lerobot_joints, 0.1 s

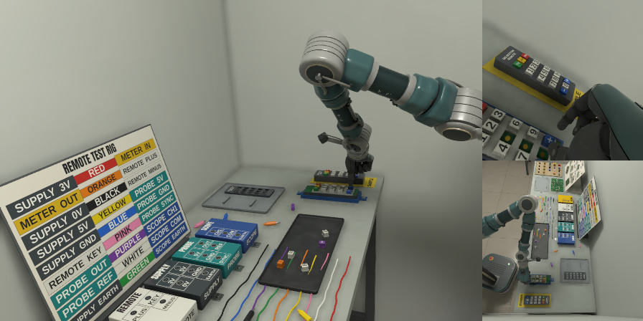R joints 131 43 101 137 5 -15 -92, -78 -501 61, -6 -15 -99, -97 -23 9, 9, tips 15 30 124, 15 64 125, 6 43 73, -10 40 64, -22 40 58. Torso joints 631. Base. Camera 1039 26 561, -70 -64 -32, -64 76 -10
{"j1.pos": 131.2, "j2.pos": 42.7, "j3.pos": 100.6, "j4.pos": 136.8, "j5.pos": 4.6, "j6.pos": -15.1, "j7.pos": -92.4, "grip.pos": 9, "thumb_x.pos": 15.5, "thumb_y.pos": 30.2, "thumb_z.pos": 123.9, "index_x.pos": 15.2, "index_y.pos": 64.2, "index_z.pos": 125.1, "middle_x.pos": 6.4, "middle_y.pos": 43.2, "middle_z.pos": 72.9, "ring_x.pos": -9.6, "ring_y.pos": 40.4, "ring_z.pos": 64.3, "little_x.pos": -21.9, "little_y.pos": 39.7, "little_z.pos": 57.5, "t1.pos": 630.8, "forward.pos": 0.0, "left.pos": 0.0, "turn_left.pos": 0.0}

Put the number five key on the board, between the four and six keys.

{"j1.pos": 132.5, "j2.pos": 41.4, "j3.pos": 98.7, "j4.pos": 137.2, "j5.pos": 3.4, "j6.pos": -14.1, "j7.pos": -92.5, "grip.pos": 9, "thumb_x.pos": 15.8, "thumb_y.pos": 30.8, "thumb_z.pos": 123.9, "index_x.pos": 15.3, "index_y.pos": 63.9, "index_z.pos": 125.0, "middle_x.pos": 6.6, "middle_y.pos": 43.3, "middle_z.pos": 73.7, "ring_x.pos": -9.6, "ring_y.pos": 40.4, "ring_z.pos": 65.6, "little_x.pos": -21.5, "little_y.pos": 39.4, "little_z.pos": 58.9, "t1.pos": 630.8, "forward.pos": 0.0, "left.pos": -0.1, "turn_left.pos": 0.0}
